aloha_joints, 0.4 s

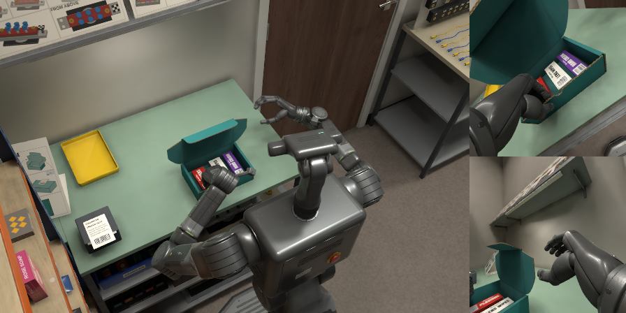R joints 27 34 -12 73 138 -55 -54, 549 -218 1047, 19 94 -28, 67 9 74, 45, tips 15 17 124, 21 77 125, 4 77 125, -13 78 122, -28 79 110. L joints 33 20 -54 119 9 -95 52, 410 36 917, 4 -1 -100, -99 13 -4, 0, tips 15 -41 123, 20 -52 125, 2 -51 124, -12 -49 122, -27 -50 109. Torso joints 358. Base. Camera -487 487 2360, 54 -31 -78, -48 -88 2
[0.575, 0.344, -0.939, 2.077, 0.155, -1.661, 0.905, 0.00, 0.015, -0.041, 0.123, 0.020, -0.052, 0.125, 0.002, -0.051, 0.124, -0.012, -0.049, 0.122, -0.027, -0.050, 0.109, 0.466, 0.598, -0.217, 1.277, 2.406, -0.952, -0.934, 0.47, 0.015, 0.017, 0.124, 0.021, 0.077, 0.125, 0.004, 0.077, 0.125, -0.013, 0.078, 0.122, -0.028, 0.079, 0.110, 0.358, 0.000, 0.000, 0.000]

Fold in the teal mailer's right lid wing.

[0.562, 0.346, -0.946, 2.063, 0.151, -1.648, 0.910, 0.00, 0.021, -0.079, 0.100, 0.019, -0.030, 0.114, 0.004, -0.042, 0.119, -0.011, -0.044, 0.119, -0.027, -0.050, 0.109, 0.552, 0.669, -0.391, 1.275, 2.310, -0.795, -0.566, 0.47, 0.015, 0.017, 0.124, 0.021, 0.077, 0.126, 0.004, 0.077, 0.125, -0.013, 0.078, 0.122, -0.028, 0.080, 0.109, 0.358, 0.000, 0.000, 0.000]
